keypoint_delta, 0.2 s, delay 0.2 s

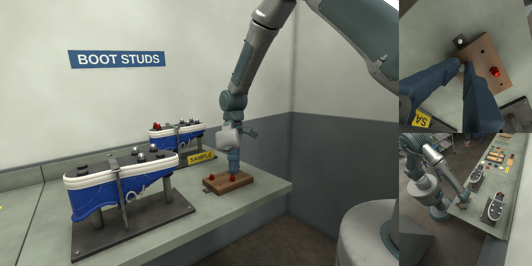R 103 319 684, -3 100 -8, -35 -9 -93, 13. Camera 353, -2 25 97, 100 7 0

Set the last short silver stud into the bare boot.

R500494500499499496502500504
